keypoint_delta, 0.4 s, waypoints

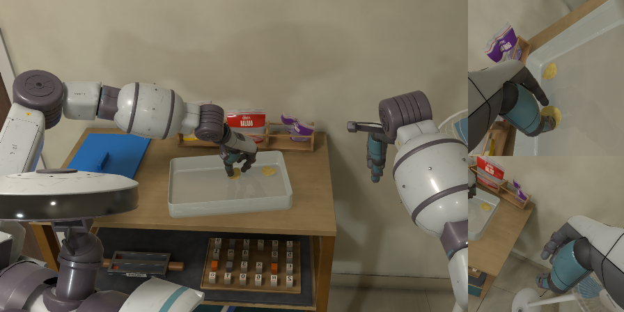R 318 719 945, 0 100 0, 18 0 98, 31, tips 22 32 153, 30 84 155, 6 83 154. L -24 920 1227, -18 96 20, -87 -6 -49, 13, tips 21 -35 154, 23 -81 155, 9 -54 92. Camera 947, -2 58 82, 100 4 0

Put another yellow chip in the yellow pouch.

R500500500500501496502501505t500500500i500500500m500500500 L492500495516502510497499499t500491500i501507500m500500500
